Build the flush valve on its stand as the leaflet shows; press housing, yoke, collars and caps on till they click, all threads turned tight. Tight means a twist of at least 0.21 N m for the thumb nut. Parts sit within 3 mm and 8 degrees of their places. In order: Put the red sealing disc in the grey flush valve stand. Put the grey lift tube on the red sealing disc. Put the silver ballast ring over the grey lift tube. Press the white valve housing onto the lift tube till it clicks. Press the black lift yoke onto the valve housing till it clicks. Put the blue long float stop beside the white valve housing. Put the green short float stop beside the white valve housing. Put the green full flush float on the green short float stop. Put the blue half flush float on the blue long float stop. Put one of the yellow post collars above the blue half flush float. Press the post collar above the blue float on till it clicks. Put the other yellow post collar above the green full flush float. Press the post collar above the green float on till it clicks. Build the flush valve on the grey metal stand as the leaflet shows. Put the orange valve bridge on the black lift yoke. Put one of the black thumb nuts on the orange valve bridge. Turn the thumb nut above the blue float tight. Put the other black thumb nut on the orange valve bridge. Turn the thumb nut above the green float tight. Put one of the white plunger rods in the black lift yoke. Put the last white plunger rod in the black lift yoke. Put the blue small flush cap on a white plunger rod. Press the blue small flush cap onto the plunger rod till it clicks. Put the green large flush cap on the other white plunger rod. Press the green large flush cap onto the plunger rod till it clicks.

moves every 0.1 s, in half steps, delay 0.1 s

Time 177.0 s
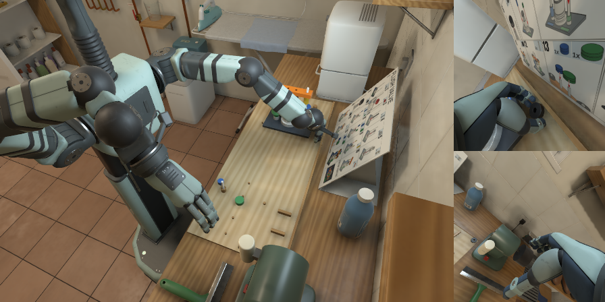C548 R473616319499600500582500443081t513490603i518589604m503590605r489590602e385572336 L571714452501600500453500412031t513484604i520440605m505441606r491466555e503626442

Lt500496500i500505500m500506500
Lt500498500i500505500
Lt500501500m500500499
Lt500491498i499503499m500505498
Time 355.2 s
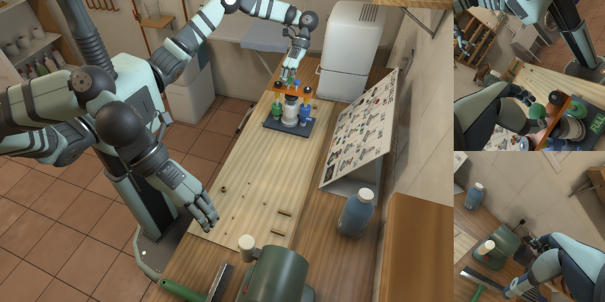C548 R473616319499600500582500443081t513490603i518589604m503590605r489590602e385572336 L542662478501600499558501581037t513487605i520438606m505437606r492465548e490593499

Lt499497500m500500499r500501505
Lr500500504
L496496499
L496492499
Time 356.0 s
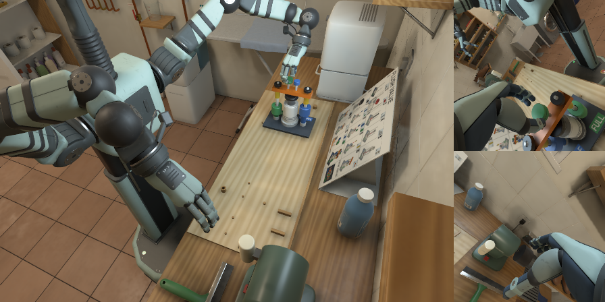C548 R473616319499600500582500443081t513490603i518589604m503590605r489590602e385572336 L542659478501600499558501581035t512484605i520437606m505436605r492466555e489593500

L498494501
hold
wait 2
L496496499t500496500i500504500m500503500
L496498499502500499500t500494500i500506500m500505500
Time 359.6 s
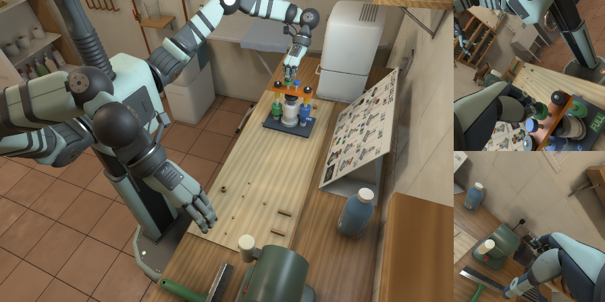C548 R472616319500600500582500443081t513490603i518589604m503590605r489590602e386572336 L542659477501600499558500581000t513461604i520458605m505458604r492465548e491594499

L499510504
L497506503
L497500503
L495496503t501489495
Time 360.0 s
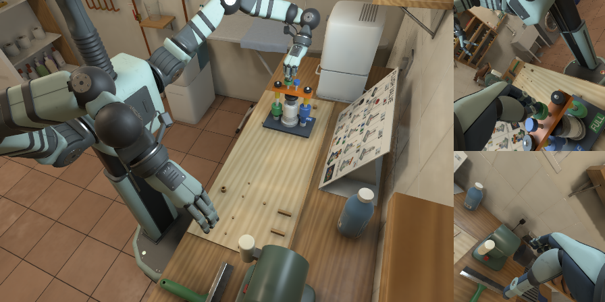C548 R473616319499600500582501443081t513490603i518589604m503590605r489590602e386572336 L542659478500600499558500582000t513461604i520458605m505458604r492464547e490594500

L493492502
L494486500
L494484498
L496488499
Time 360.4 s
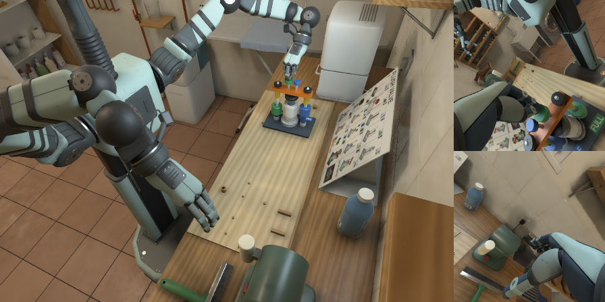C548 R473616319499600500582500443081t513490603i518589604m503590605r489590602e385572336 L542658478500600499558501582000t513461604i520458605m505458604r492464547e489593500

hold
hold
hold
hold
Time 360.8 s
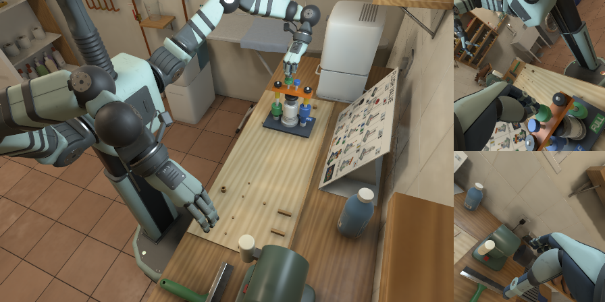C548 R473616319499600500582500443081t513490603i518589604m503590605r489590602e385572336 L542657478500600499558501582000t513461604i520458605m505458604r492464547e489593500

L496496501t501493497i498505498m500503498r499499499
L494490498t501503500i501496501m500494501r500500501
L493482494500498500500t500522502i501480503m500479503r500502505
L491478487500492500500t500533501i501469501m500470502r500502506
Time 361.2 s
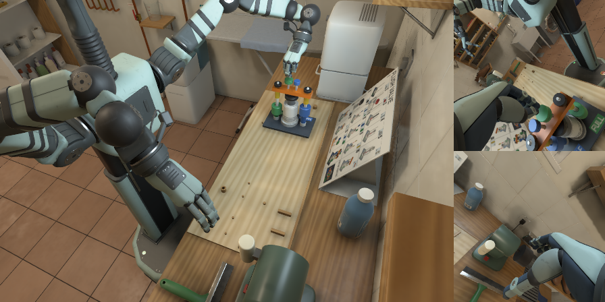C548 R473616319499600500582501443081t513490603i518589604m503590605r489590602e385572336 L542656478500600499558501582000t513463604i521456606m505455605r491464547e489593500

L488486471500484500500t500533500i500472499m500476500
L483500458500474500500t500521499i499482498m500483499r500501505
L480512448500468500500t500509499i498492498m500492498
L477518443501466498500i499497499
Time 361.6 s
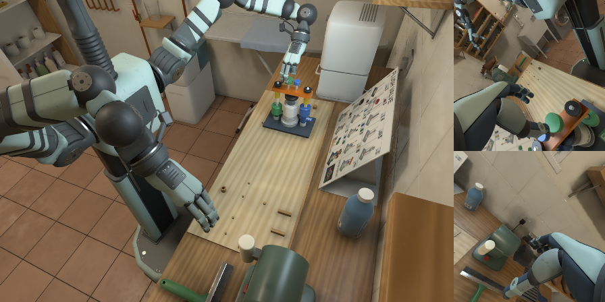C548 R473616319499600500582500443081t513490603i518589604m503590605r489590602e385572336 L540654471500600499545501589057t513496605i521426606m505427606r491466554e486588499

L478520441501464498500e479468487
L477522443498464499500
L478522446498464499500
L480524446500464500500
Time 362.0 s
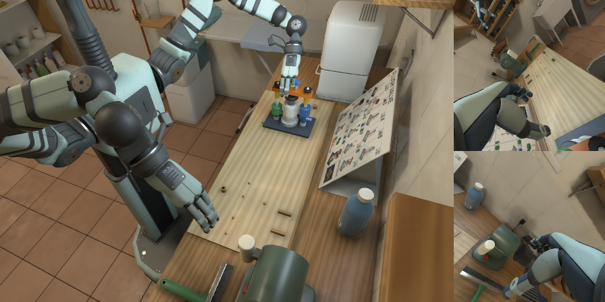C548 R473616319499600500582501443081t513490603i518589604m503590605r489590602e385572336 L536659459500600499521501598061t513497604i520424605m505424605r492466555e481581497

L481526444500464500500
L481526444500466500500
L478526446501466498500
L478528448501464498500
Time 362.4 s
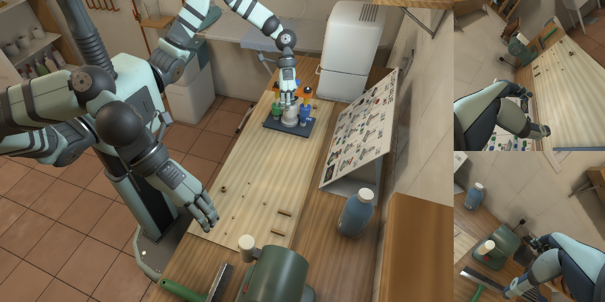C548 R473616319499600500582501443081t513490603i518589604m503590605r489590602e386572336 L533665447500600499495501600061t513497604i520424605m505424605r492466555e479578494

L480530448498464499500
L482534449498464499500
L486540456500466500500
L486546463501466498500
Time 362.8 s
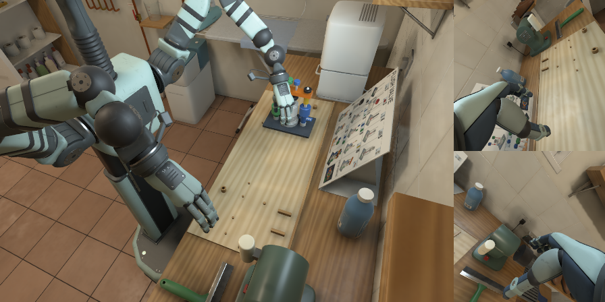C548 R473616319499600500582500443081t513490603i518589604m503590605r489590602e385572336 L530672436500600499468501595061t513497604i520424605m505424605r492466555e480576489

L490550476501470498500
L493546489500478500500
L496528499
L498508501498496499500
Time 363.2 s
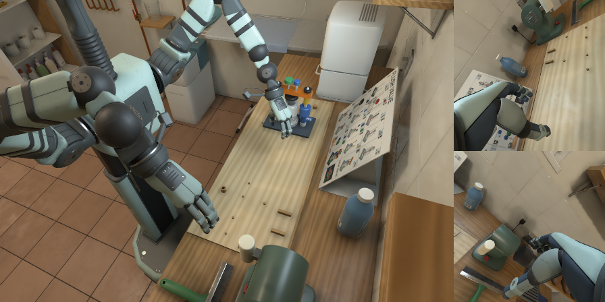C548 R473616319499600500582501443081t513490603i518589604m503590605r489590602e385572336 L528682432499600499451501587061t513497604i520424605m505424605r492466555e485579483

hold
hold
hold
hold
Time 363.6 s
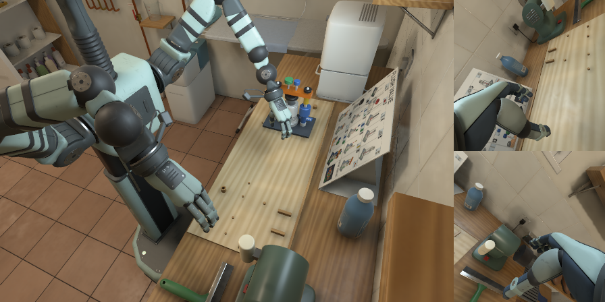C548 R473616319499600500582500443081t513490603i518589604m503590605r489590602e385572336 L528682432500600498450501587061t513497604i520424605m505424605r492466555e485579484

L500500500
L500500500
hold
hold
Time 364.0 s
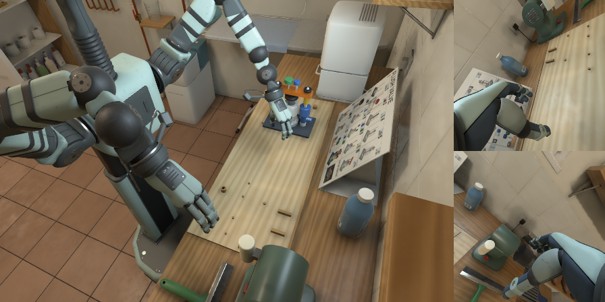C548 R473616319499600500582501443081t513490603i518589604m503590605r489590602e385572336 L529682432500600498450501587061t513497604i520424605m505424605r492466555e485579484

hold
hold
hold
hold
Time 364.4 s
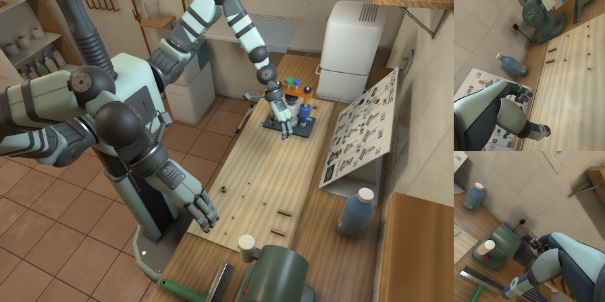C548 R473616319499600500582500443081t513490603i518589604m503590605r489590602e385572336 L529682432500600498450501587061t513497604i520424605m505424605r492466555e485579484

hold
hold
hold
hold
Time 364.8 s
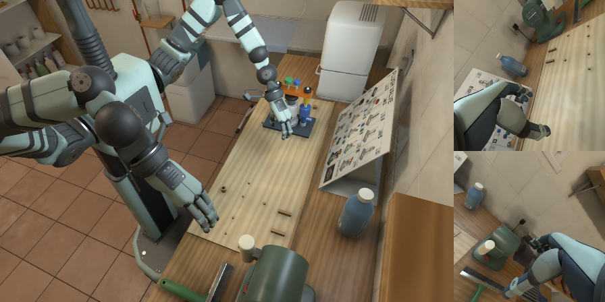C548 R473616319499600500582500443081t513490603i518589604m503590605r489590602e385572336 L529682432500600498450501587061t513497604i520424605m505424605r492466555e485579484

done
